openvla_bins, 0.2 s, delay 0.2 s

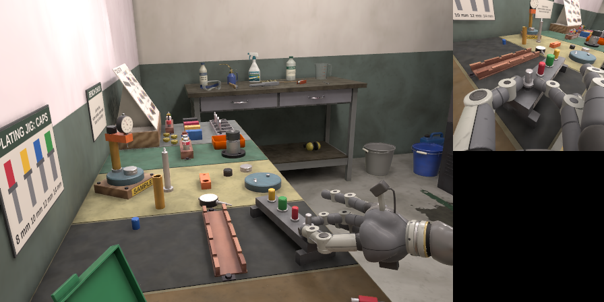R 177 152 712, -78 3 63, 60 -28 75, 16, tips 0 -21 175, 30 96 176, 0 18 177, -30 95 176. Camera 425, -4 -95 -30

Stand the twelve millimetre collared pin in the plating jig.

128 128 128 128 128 128 26 128 116 132 128 128 128 128 145 134 128 128 128
